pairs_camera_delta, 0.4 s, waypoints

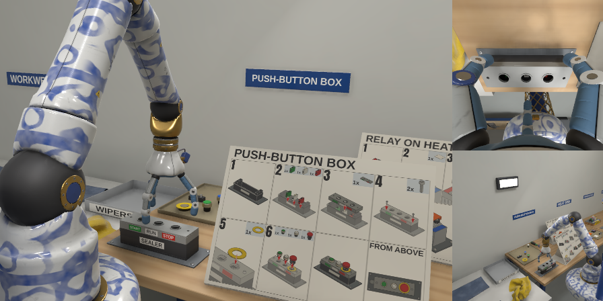R -150 144 1000, -5 98 18, 56 18 -81, 125, tips 0 -69 147, 62 36 147, -61 36 147. Base. Camera 468, 3 -97 -23

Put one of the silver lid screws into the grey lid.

position x=+15 y=-51 z=+23 rotation rx=+10.6 ry=-5.6 rz=-8.5 grip=-27 thumb thumb_x=+0 thumb_y=+8 thumb_z=+0 index index_x=-16 index_y=-9 index_z=+0 middle middle_x=+15 middle_y=-8 middle_z=+0 | base forward=+0 left=+0 turn_left=+0.0
